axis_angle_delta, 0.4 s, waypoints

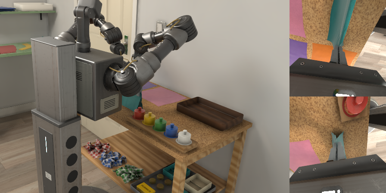R 343 -106 110, 0 0 -100, -99 17 0, 2. L 380 97 109, 0 0 -100, -99 17 0, 2. Base. Camera -838 -1049 687, 74 56 -36, 62 -78 6

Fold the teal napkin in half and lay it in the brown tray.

right position: 3.6 -0.1 5.3; rotation: -0.10 0.05 0.99 4.1; gripper: 0.4
left position: 2.0 0.2 5.2; rotation: 0.08 -0.04 1.00 3.6; gripper: 0.4
base: 0.0 0.0 0.0
